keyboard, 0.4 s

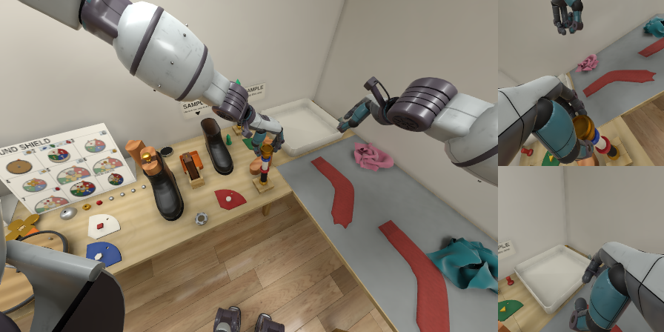R 330 384 500, -37 87 33, 61 -4 79, 18, tips 24 31 133, 25 85 135, 9 55 93. L 70 482 466, 3 100 0, -89 3 -45, 44, tips 22 -22 153, 34 -87 154, 9 -87 154. Base. Camera 1503, 0 78 62, 100 0 0

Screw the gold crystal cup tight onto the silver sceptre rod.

L> w1 e7 x15 thumb -2 0 0
